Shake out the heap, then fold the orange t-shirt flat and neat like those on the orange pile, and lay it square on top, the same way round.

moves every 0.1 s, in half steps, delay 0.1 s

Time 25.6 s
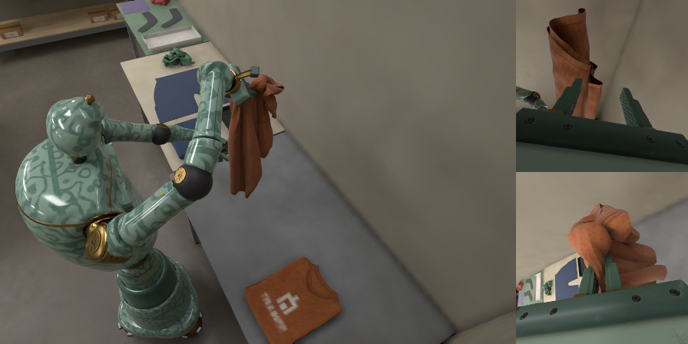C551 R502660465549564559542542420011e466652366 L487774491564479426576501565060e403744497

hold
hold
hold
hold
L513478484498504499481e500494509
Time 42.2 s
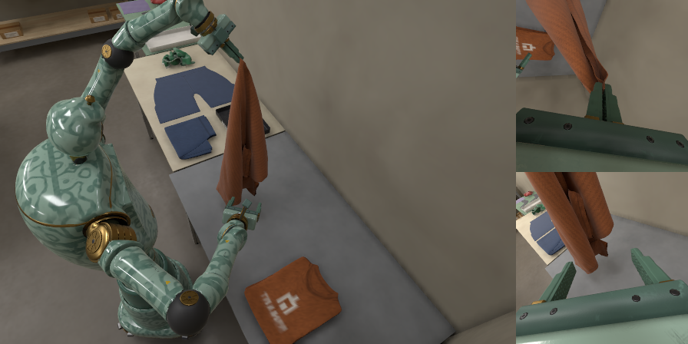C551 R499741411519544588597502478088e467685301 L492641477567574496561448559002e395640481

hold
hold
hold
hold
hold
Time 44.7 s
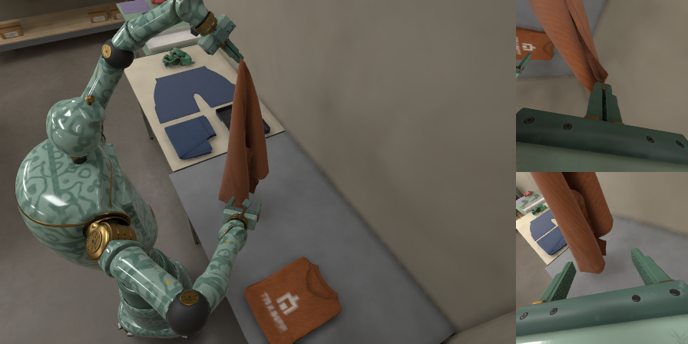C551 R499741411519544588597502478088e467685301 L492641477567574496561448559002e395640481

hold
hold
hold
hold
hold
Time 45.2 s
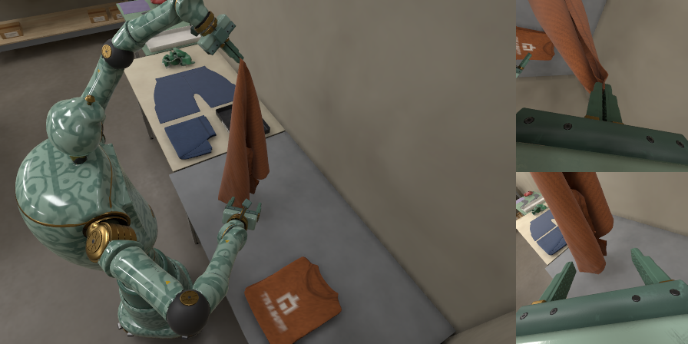C551 R499741411519544588597502478088e467685301 L492641477567574496561448559002e395640481

hold
hold
hold
hold
hold
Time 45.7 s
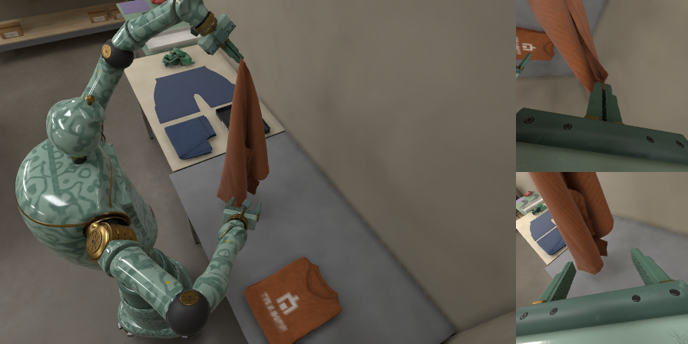C551 R499741411519544588597502478088e467685301 L492641477567574496561448559002e395640481

hold
hold
hold
hold
hold
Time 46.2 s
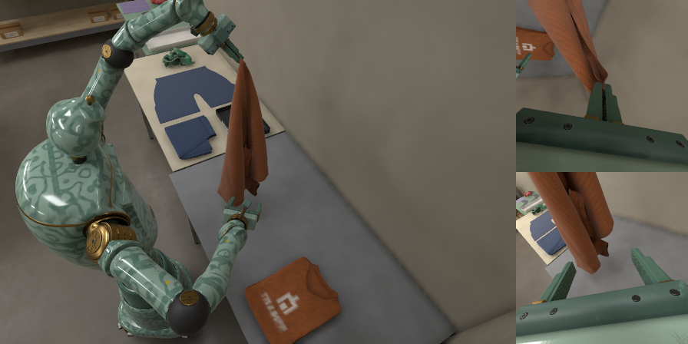C551 R499741411519544588597502478088e467685301 L492641477567574496561448559002e395640481

hold
hold
L493542514
L489586526
L483602532
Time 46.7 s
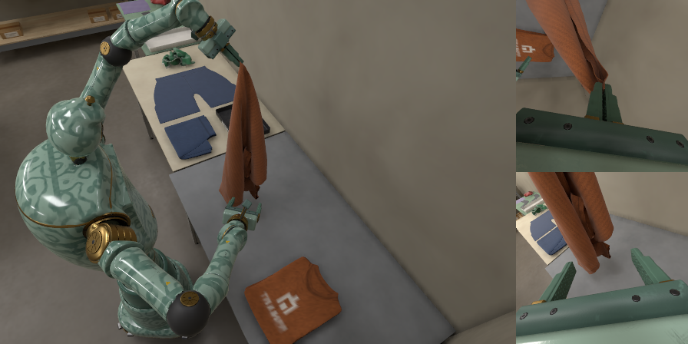C551 R499741410519544588597502478088e467685301 L492648478567574497561447559002e392640485

L482600531
L490546511
L503460486
L511406470
L513394466
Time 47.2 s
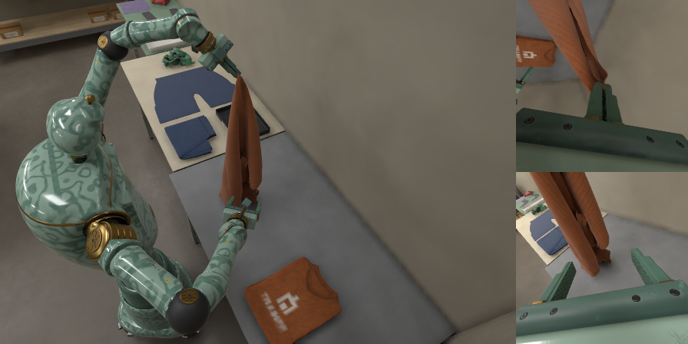C551 R499741411519544588597501478088e467685301 L490656482567574496561448559002e386643496

L509420478
L499500502
L490572524e459506557
L482600534
L482598531
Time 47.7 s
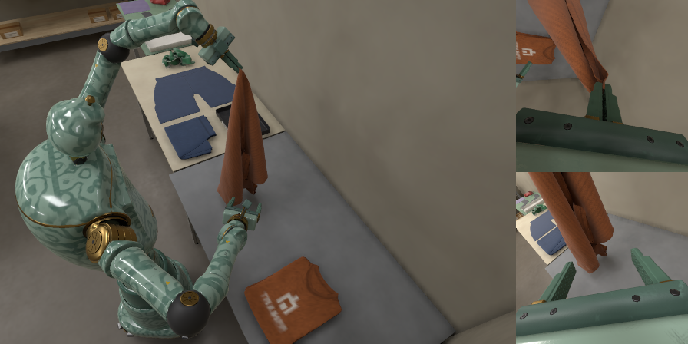C551 R499741411519544588597502478088e467685301 L491655480567574497561447559002e389641490

L493530505
L506446480
L514402469
L514394469
L507434481
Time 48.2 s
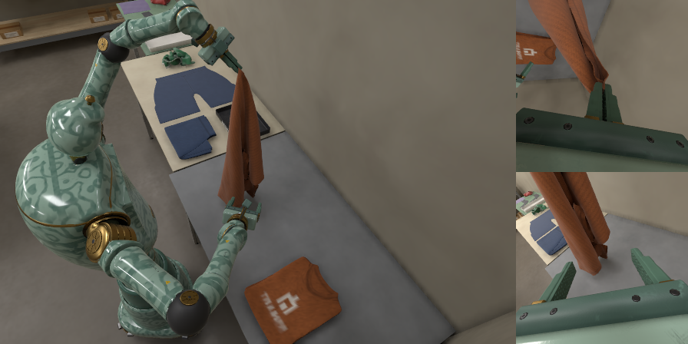C551 R499741410519544588597502478088e467685301 L491649479567575496562448559002e388641491

L496518507
L488582528
L482600535
L483588527
L496514500
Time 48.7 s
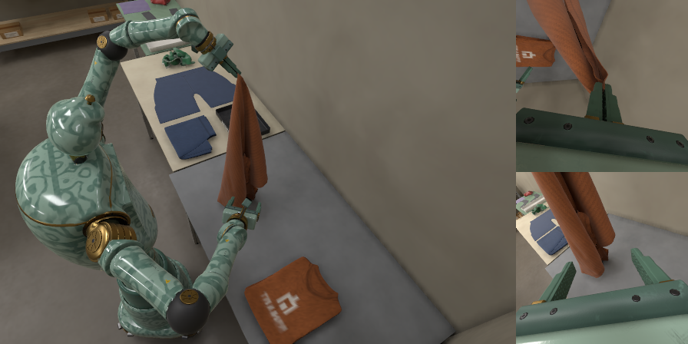C551 R499741411519544588598501478088e467685301 L489661483567574496561447559002e386642496

L508434477
L513396466
L514394469
L508424480
L504466493
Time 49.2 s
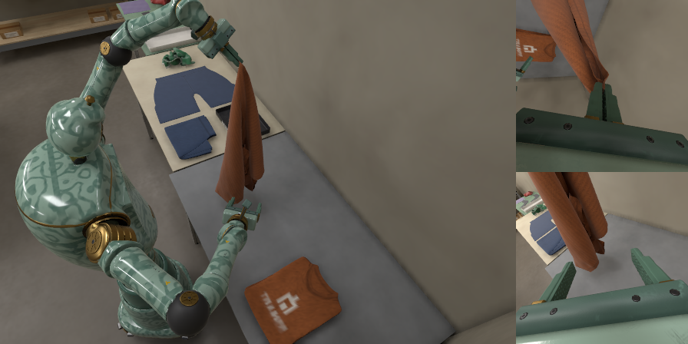C551 R499741410519544588597502478088e467685301 L492643477567575496562448559002e392640485

hold
L498498504
hold
hold
hold
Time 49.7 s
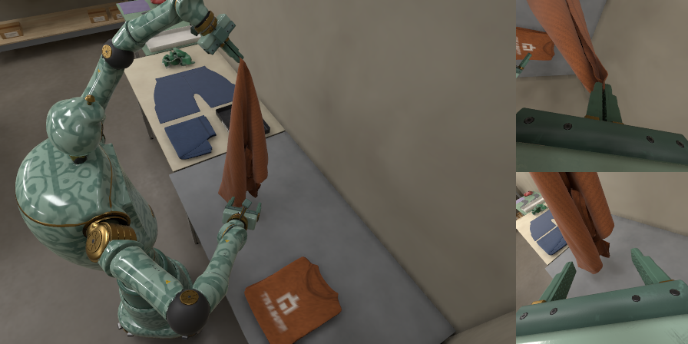C551 R499741411519544588597502478088e467685301 L492641477567574496561448559002e395640480

hold
L498498504
hold
hold
hold
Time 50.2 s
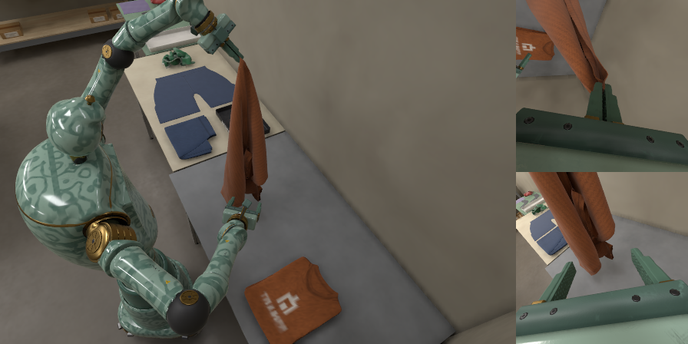C551 R499741411519544588597502478088e467685301 L492641477567574496561448559002e395640481

hold
L497498501
hold
hold
hold
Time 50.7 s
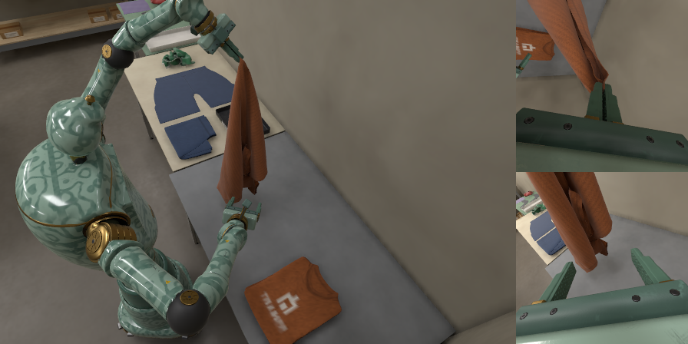C551 R499741411519544588597502478088e467685301 L492641478567574496561448559002e395640481

hold
hold
hold
hold
hold
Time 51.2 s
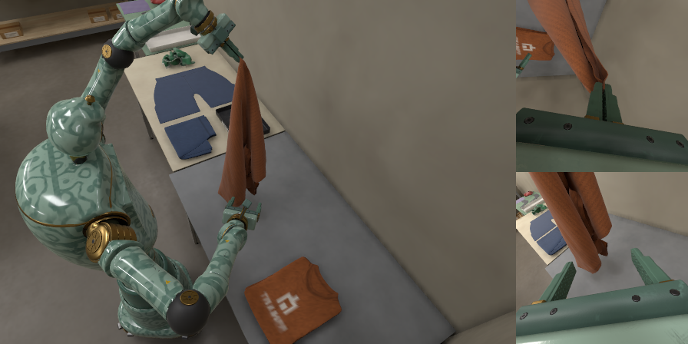C551 R499741411519544588597502478088e467685301 L492641477567574496561448559002e395640481

hold
hold
hold
hold
hold
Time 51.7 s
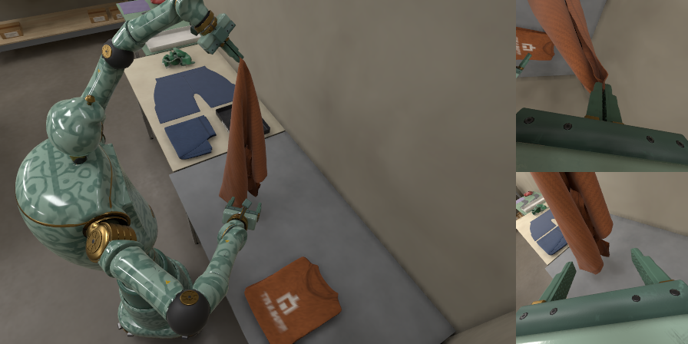C551 R499741411519544588597502478088e467685301 L492641477567574496561448559002e395640481

hold
hold
hold
hold
hold
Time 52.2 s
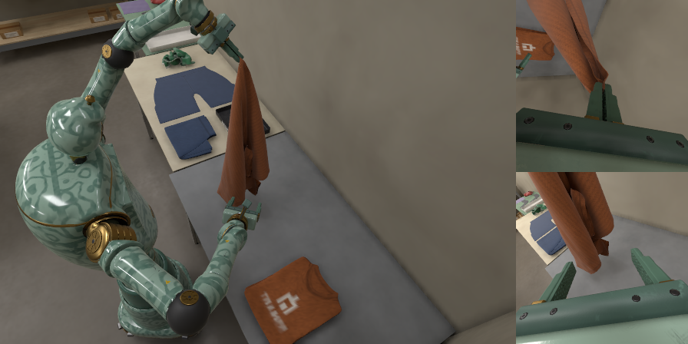C551 R499741411519544588597502478088e467685301 L492641477567574496561448559002e395640481

hold
hold
hold
hold
hold
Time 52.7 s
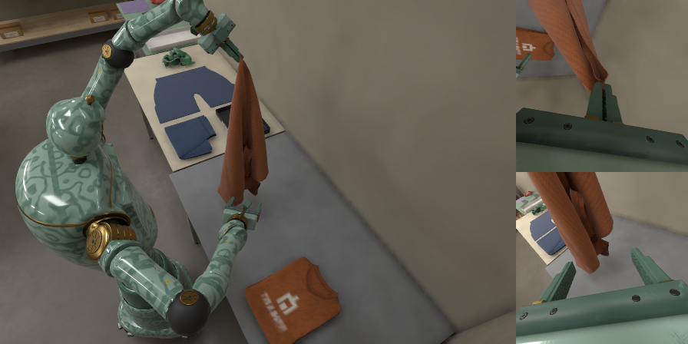C551 R499741411519544588597502478088e467685301 L492641477567574496561448559002e395640481

hold
hold
hold
hold
hold
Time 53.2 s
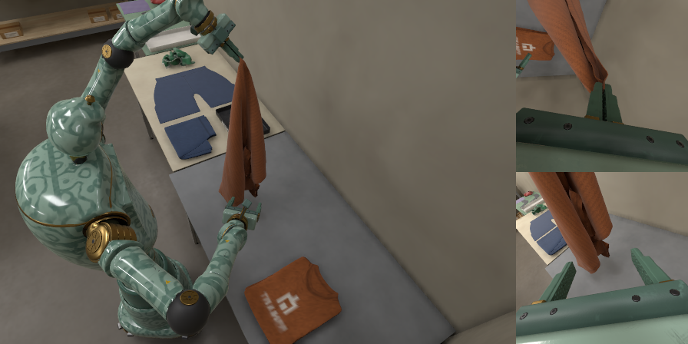C551 R499741411519544588597502478088e467685301 L492641477567574496561448559002e395640481

hold
hold
hold
hold
hold
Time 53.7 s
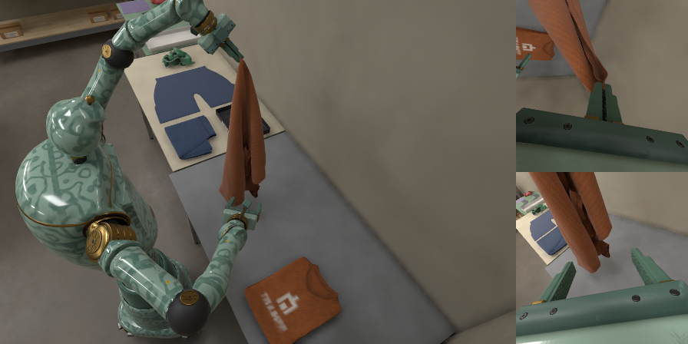C551 R499741411519544588597502478088e467685301 L492641477567574496561448559002e395640481

hold
hold
hold
hold
hold
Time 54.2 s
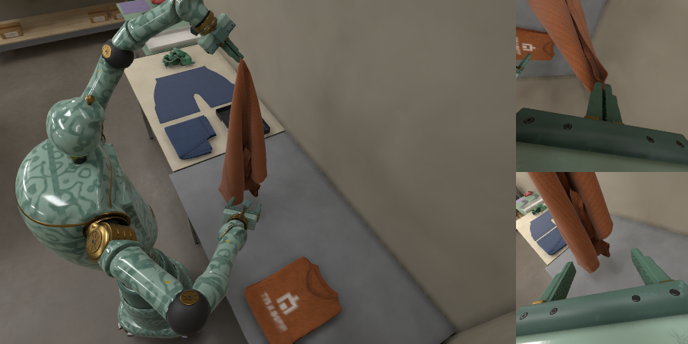C551 R499741411519544588597502478088e467685301 L492641477567574496561448559002e395640481

hold
L498498499509510500500
L498498499519520499500
L498500499522524498500
L498498499522526498500
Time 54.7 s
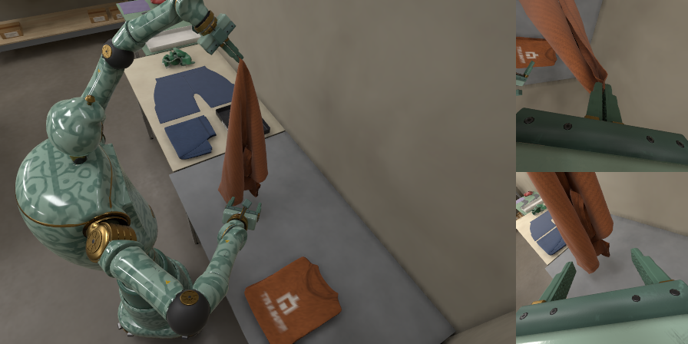C551 R499741411519544588597502478088e467685301 L492641477567574496566442548002e395640481

L500498500522526500500
L500498500522524500500
L500498500523524499500
L498498499522524498500
L496498498522524498500
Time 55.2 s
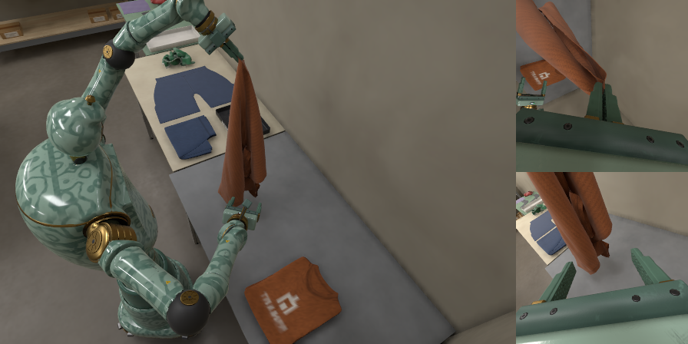C551 R499741411519544588597502478088e467685301 L492641477567574496574435518002e395641481

L497498501523524499500
L499498502523524499500
L499500497521526499500
L498498499521524499500
L497498501522524498500
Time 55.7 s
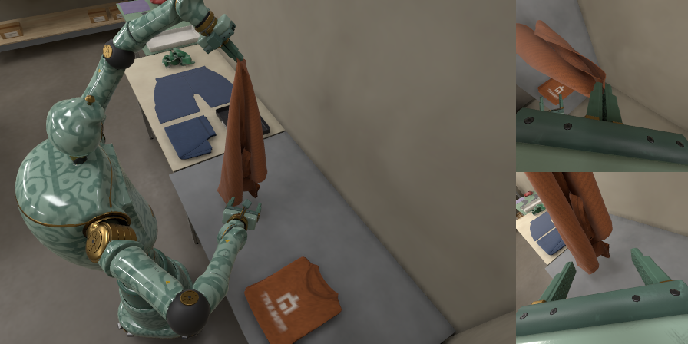C551 R499741411519544588597502478088e467685301 L492641477567574496573433486002e395641481

L498498499523524499500
L498498499522524500500
L501498498521524499500
L500498500522524498500
L497498501523526499500
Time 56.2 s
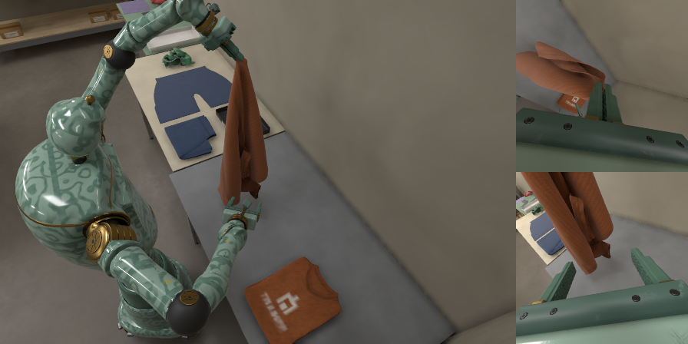C551 R499741411519544588597502478088e467685301 L492641477567574496566439456002e396641481

L496498500523526499500
L498498499521524499500
L498498499521524499500
L499498497522524498500
L498498499522524498500
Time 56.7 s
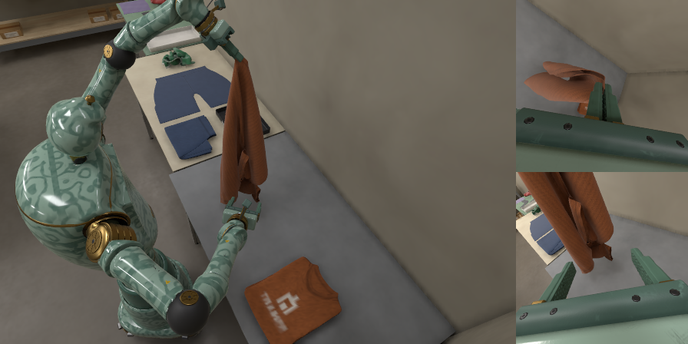C551 R499741411519544588597502478088e467685301 L492641477567574496551450430002e396641481

L497498501522524500500
L499498502521522499500
L500498500512514499500
L498500499504506500500
L498500499
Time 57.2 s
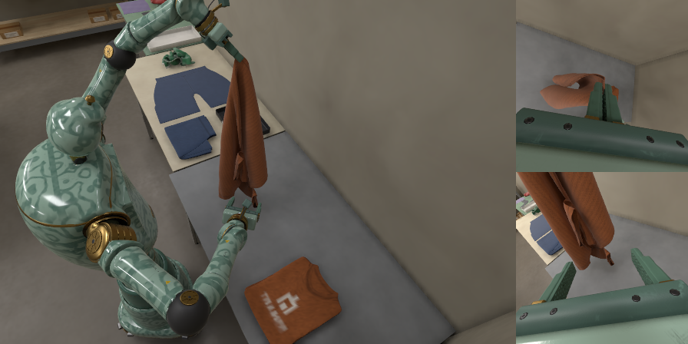C551 R499741411519544588597502478088e467685301 L492641477567574496537462415002e396641481

hold
L498498499
hold
hold
hold
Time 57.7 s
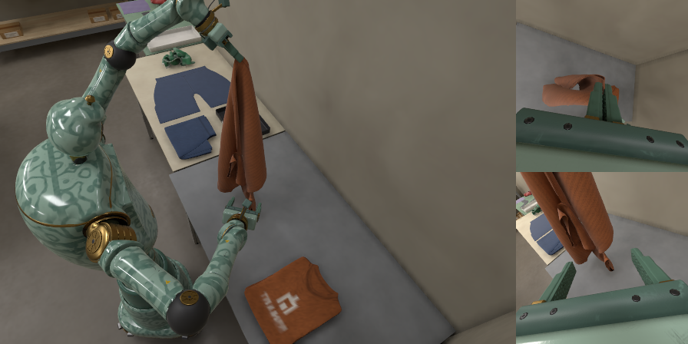C551 R499741411519544588597502478088e467685301 L492641477567575496537462415002e396641481

hold
hold
hold
hold
hold
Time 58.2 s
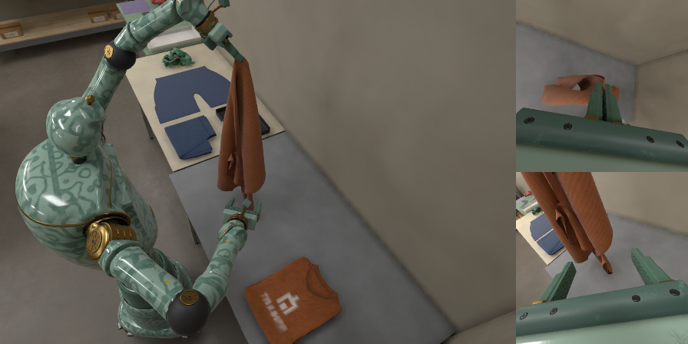C551 R499741411519544588597502478088e467685301 L492641477567575496537462415002e396641481

hold
hold
hold
hold
hold
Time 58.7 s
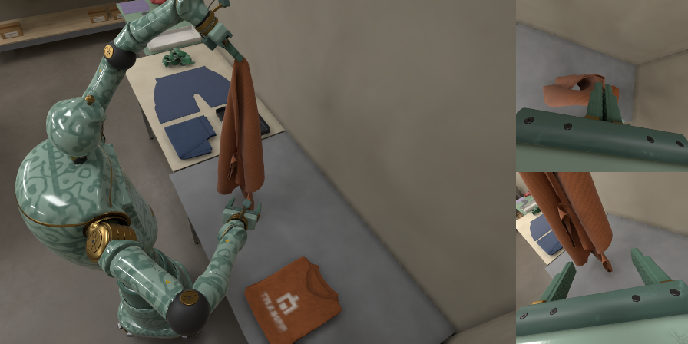C551 R499741411519544588597502478088e467685301 L492641477567575496537462415002e396641481

hold
hold
hold
hold
hold
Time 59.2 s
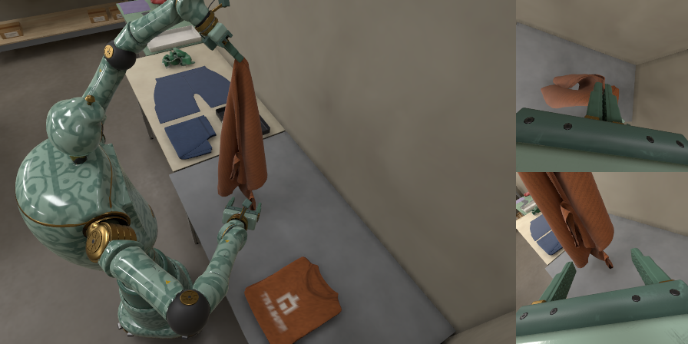C551 R499741411519544588597502478088e467685301 L492641477567575496537462415002e396641481

hold
hold
hold
hold
hold
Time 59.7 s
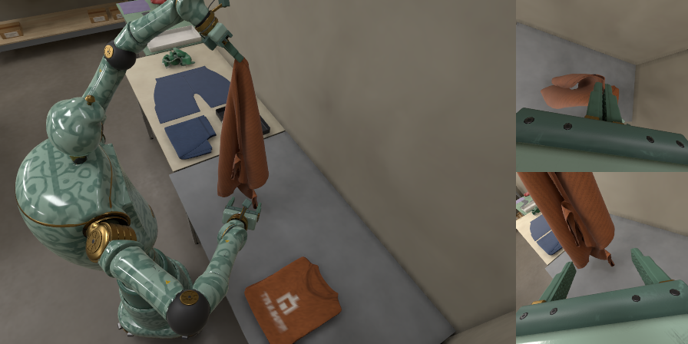C551 R499741411519544588597502478088e467685301 L492641477567575496537462415002e396641481

hold
hold
hold
hold
hold
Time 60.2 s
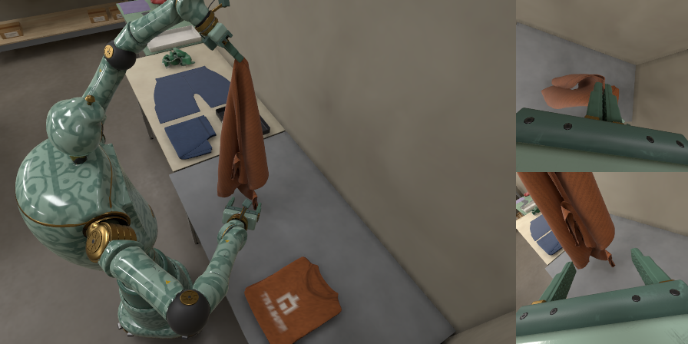C551 R499741411519544588597502478088e467685301 L492641477567575496537462415002e396641481

hold
hold
hold
hold
hold
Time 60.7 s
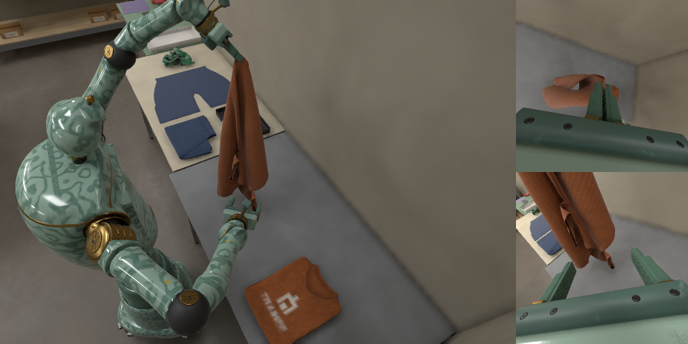C551 R499741411519544588597502478088e467685301 L492641477567575496537462415002e396641481

hold
hold
hold
hold
hold
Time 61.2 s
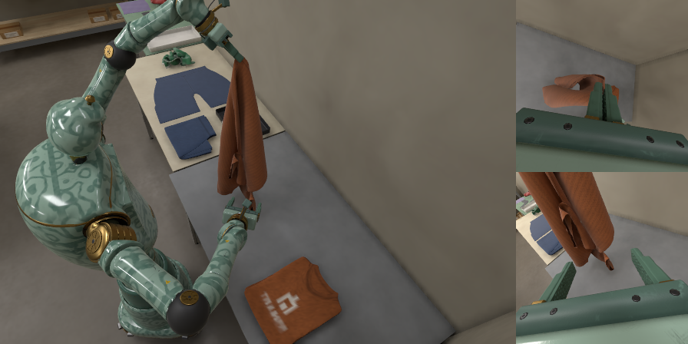C551 R499741411519544588597502478088e467685301 L492641477567575496537462415002e396641481

hold
hold
hold
hold
hold
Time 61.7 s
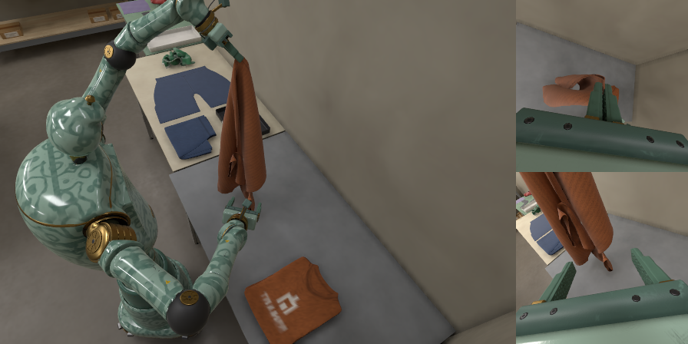C551 R499741411519544588597502478088e467685301 L492641477567575496537462415002e396641481

hold
hold
hold
hold
hold
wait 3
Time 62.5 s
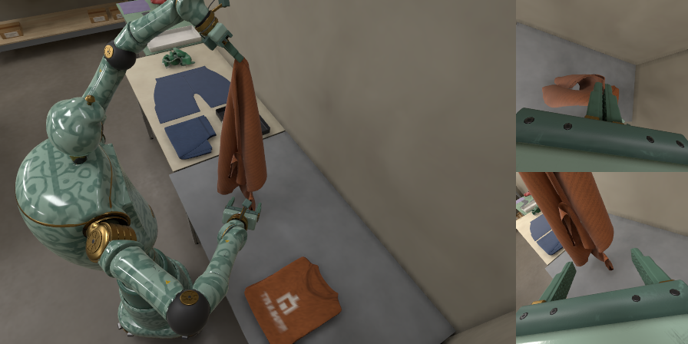C551 R499741411519544588597502478088e467685301 L492641477567575496537462415002e396641481

hold
hold
hold
hold
hold
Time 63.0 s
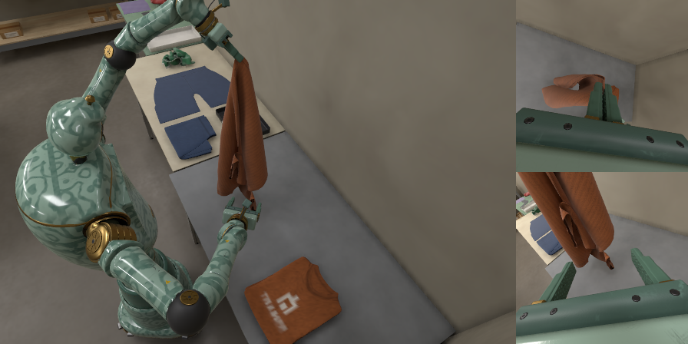C551 R499741411519544588597502478088e467685301 L492641477567575496537462415002e396641481

hold
hold
hold
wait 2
R493510514505496496460e506538497 Le500502500
R485520528509492496460e512578495 Le498502499
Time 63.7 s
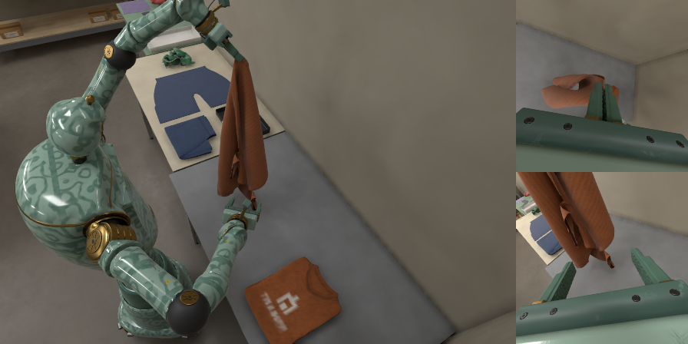C551 R499741411519544588597502478088e467685301 L492641477567575496537462415002e396641481

R486526531511494497472e508586497 Le500502500
R487526529511496497500e506576505
R482528534513494498500
R477534544517492498500
R477540549517492498500
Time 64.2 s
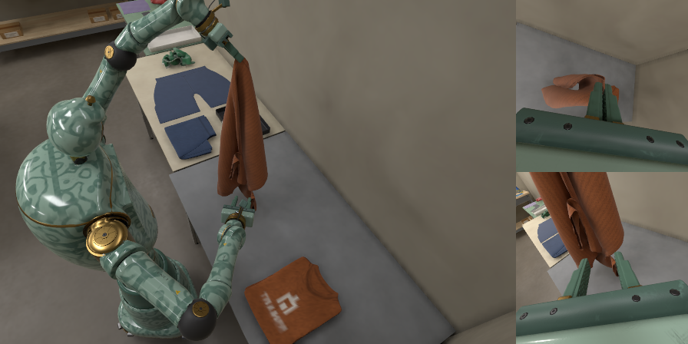C551 R495748420514535593599500485039e470705302 L492641477567575496537462415002e396642481

R473546556520492497500
R469550563524490497500
R468556567526490498500e493600557
R467556568524490497500e491592565
R464556569524488497500e490580571
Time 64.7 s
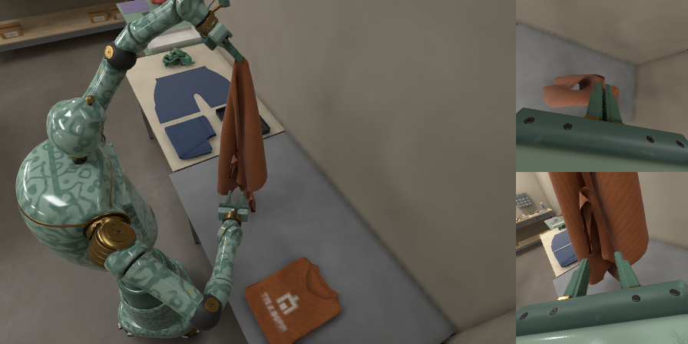C551 R488762436506516599600500494039e471731314 L492641477567575496537462415002e396642481

R466554566524488497500e491568574
R477536540514494498500e492542550
R491514513
R497500501
R498498499500500500500
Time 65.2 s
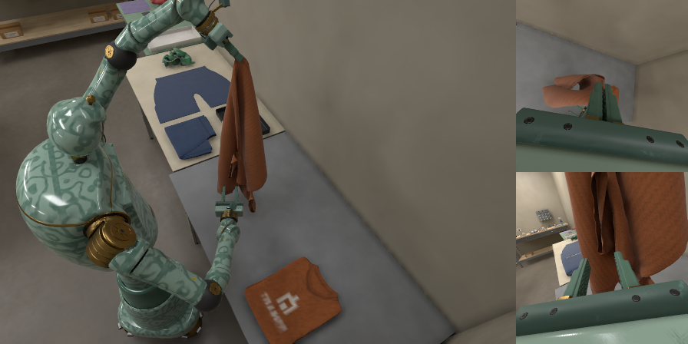C551 R482773449499500600600498501039e469745328 L492641478567575496537462415002e396642481

hold
hold
hold
hold
hold
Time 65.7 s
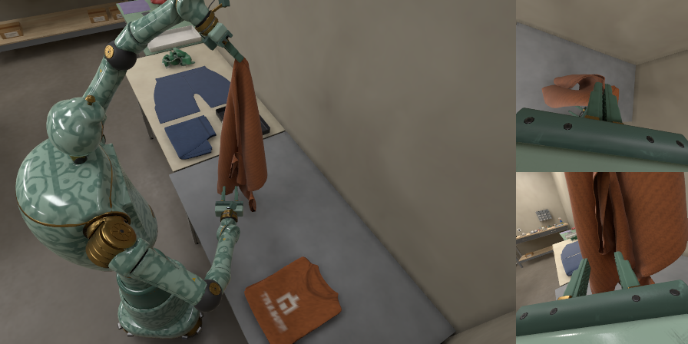C551 R481773449499500600600498501039e469745328 L492641477567575496537462415002e396642481

hold
hold
hold
R498500499
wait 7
R499500520
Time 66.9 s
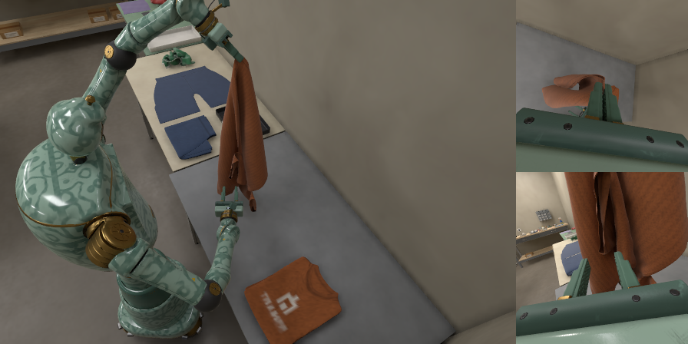C551 R481773449499500600600498501039e469745328 L492641477567575496537462415002e396642481

R498500542
R497500550
R497500550
R497500548
R497500546
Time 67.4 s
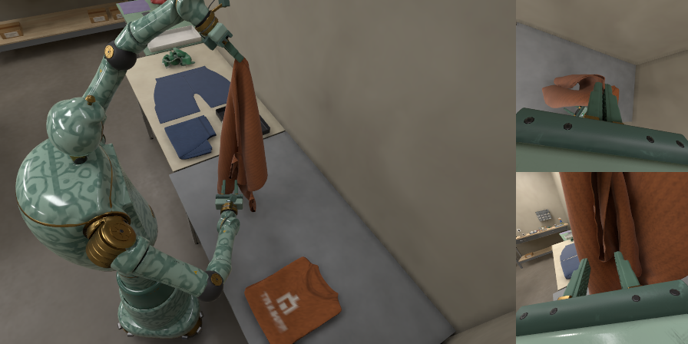C551 R481773459499500600600498501039e470747337 L492641478567575496537462415002e396642481

R497500546
R498500544
R497500528
hold
hold
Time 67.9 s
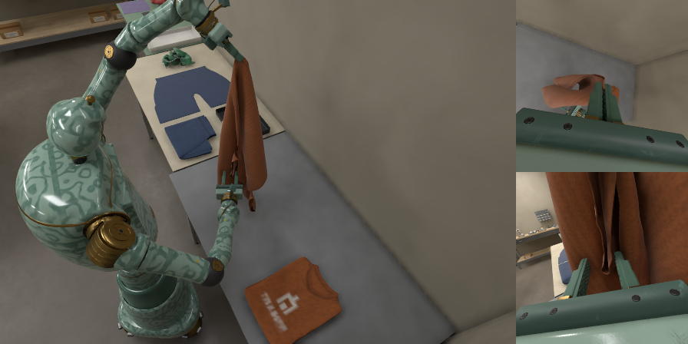C551 R481773470499500600600498501039e470749348 L492641478567575496537462415002e396642481

hold
hold
hold
hold
hold
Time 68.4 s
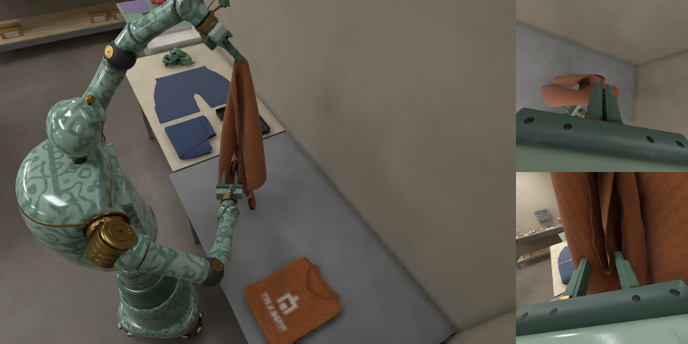C551 R480773470499500600600498501039e470749348 L492641477567575496537462415002e396642481

hold
hold
hold
R500498500500500500490
R500498500500500500490
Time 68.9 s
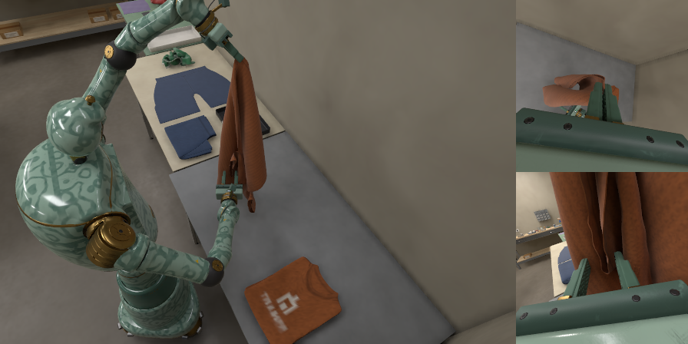C551 R480773470499500600600498501039e470749348 L492641477567575496537462415002e396642481

R498500499500500500490
R498500499500500500490
R498498499500500500490
R500498500500500500490
R500500500500500500491
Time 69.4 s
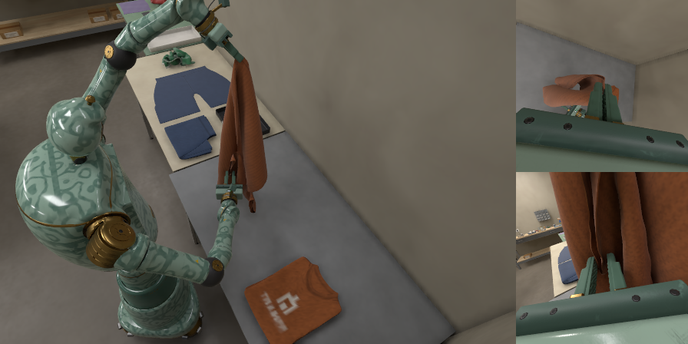C551 R480773470499500600600499501018e470749348 L492641477567575496537462415002e396642481

hold
R497498501501500498495
hold
R498498499500500500500
hold
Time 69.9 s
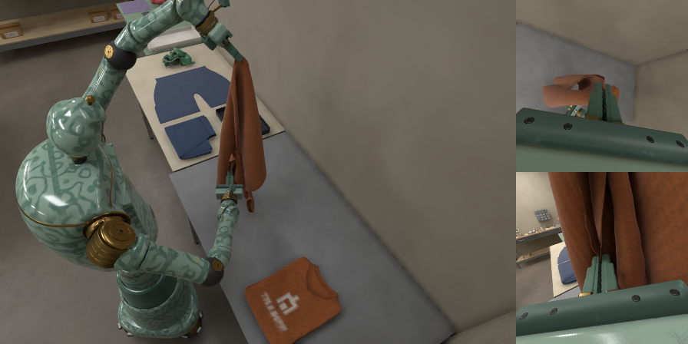C551 R480773470499500600600498501003e469749348 L492641477567575496537462415002e396642481

hold
R500500500
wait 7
R499500502
hold
hold
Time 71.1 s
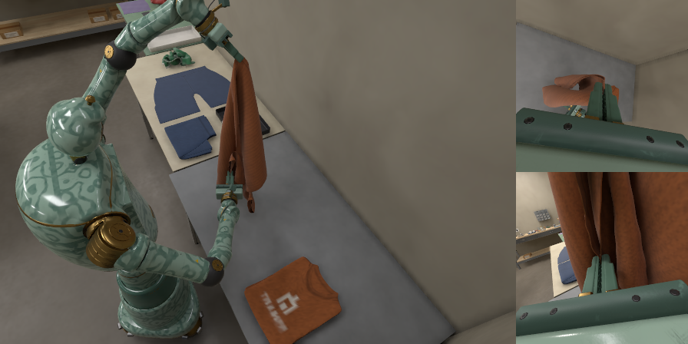C551 R481773471499500600600498501003e469749348 L492641477567575496537462415002e396642481

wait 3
R500496496 L497498501500498500500
R511478479496496500500 L491504513492490503500
R521456459491492500500 L484510523484480505500
R525448452489490499500 L481514528480476508500
R525448452489490499500 L480514530479476510500
